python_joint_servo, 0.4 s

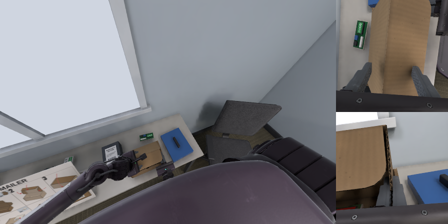R joints -16 -2 -45 52 61 36 34, 366 -76 110, 100 -4 -5, -4 -100 -4, 2. L joints 24 46 -70 116 -35 -52 19, 361 61 191, 35 -26 -90, -93 0 -36, 70. Torso joints 932. Base. Camera 122 -28 877, 57 -24 -79, -38 -92 0
right.servo_j([-0.271, -0.039, -0.778, 0.905, 1.061, 0.633, 0.592])
right.gripper.move(0.002)
left.servo_j([0.419, 0.809, -1.214, 2.025, -0.603, -0.900, 0.332])
left.gripper.move(0.070)
torso.move(0.932)
base.move(0.000, 0.000, 0.000)

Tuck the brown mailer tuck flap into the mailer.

right.servo_j([-0.273, -0.036, -0.780, 0.910, 1.061, 0.630, 0.592])
right.gripper.move(0.004)
left.servo_j([0.428, 0.772, -1.203, 1.936, -0.626, -0.847, 0.325])
